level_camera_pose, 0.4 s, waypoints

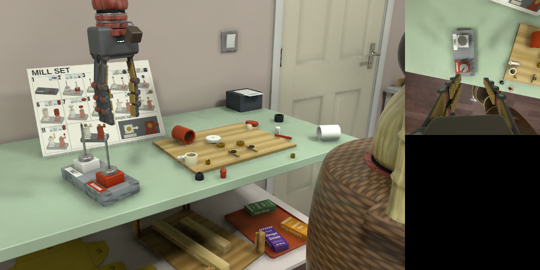R -184 198 731, 0 100 0, 70 0 71, 59. Camera 1253, -1 33 94, 100 2 0
R454549433500600500570500571059

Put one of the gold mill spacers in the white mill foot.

R491560448500600500570500571059
